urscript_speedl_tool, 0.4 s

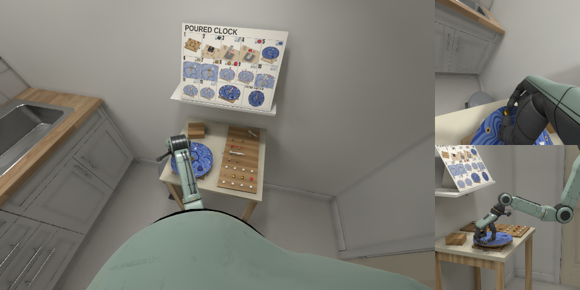R -233 775 518, 0 100 0, -49 0 87, 10, tips 22 36 128, 24 76 130, 8 53 78, -13 50 69. Base. Head -17 53. Camera 822, 0 80 61, 100 0 0

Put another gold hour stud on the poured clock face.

speedl(in_tool([-0.122, -0.128, -0.071, -0.01, 0.00, -0.16]), a=5)
rq_move(236)
set_thumb([0.000, 0.003, 0.000])
set_index([0.000, 0.000, 0.000])
set_middle([0.000, -0.002, 0.026])
set_ring([0.000, -0.004, 0.020])
set_base([0.000, 0.000, 0.000])
set_head([0.00, 0.00])
